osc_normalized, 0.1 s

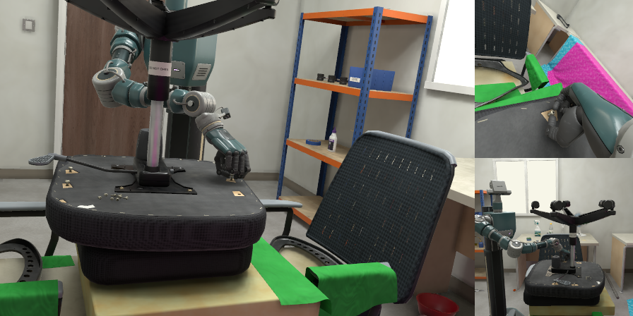R 377 410 820, 2 9 -100, 17 98 9, 6, tips 18 31 106, 19 57 108, 7 45 75, -10 41 66, -22 40 59. Camera 1526 888 1144, -91 -37 -21, -40 91 11

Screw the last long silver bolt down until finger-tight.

[0.001, -0.001, 0.000, 0.000, 0.000, 0.000, 0.92, -0.015, 0.005, 0.000, 0.014, -0.010, 0.000, 0.000, 0.000, 0.000, 0.000, 0.000, 0.000, 0.000, 0.000, 0.000]
